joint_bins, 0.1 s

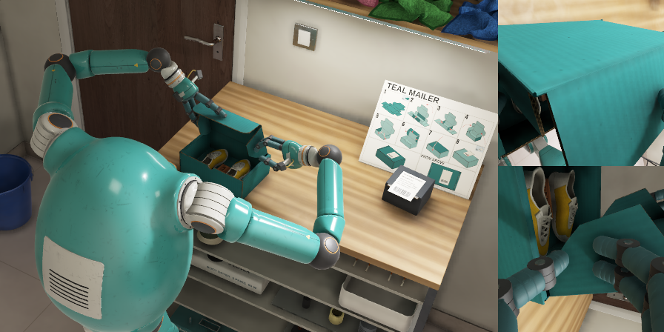R joints 36 57 -12 100 120 -71 -60, 459 -173 1012, 7 92 -38, 3 38 92, 20, tips 0 -19 146, 12 18 147, -12 17 146. L joints 85 61 -56 111 -77 56 -38, 461 11 1073, 14 -69 -71, -29 -71 64, 126, tips 0 75 145, 12 -74 146, -12 -73 146. Torso joints 472. Base. Camera -965 -802 2261, 69 33 -64, 47 -88 6

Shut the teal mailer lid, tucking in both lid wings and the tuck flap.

125 128 128 130 127 129 127 43 128 128 128 128 128 128 128 128 128 126 131 126 137 117 123 130 237 128 128 128 128 128 128 128 128 128 128 128 128 128
